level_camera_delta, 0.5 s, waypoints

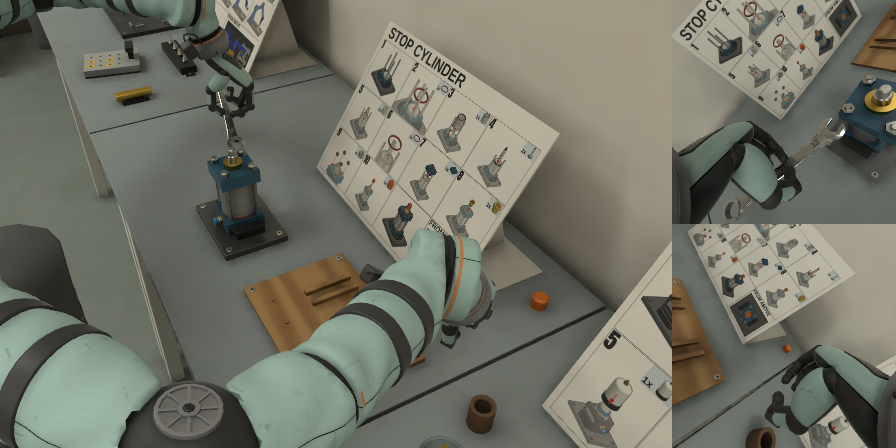R 148 578 495, 0 100 0, 67 0 74, 6, tips 15 26 91, 15 53 92, 6 36 62. L -191 549 958, -30 94 -16, -90 -33 -28, 2, tips 16 -28 91, 15 -48 92, 5 -37 53. Camera 687, 0 64 77, 100 0 0

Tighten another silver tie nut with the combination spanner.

R500500500500500500501t499499500i499501500m500500500 L503508491495498499498t501493496i501504498m500500500
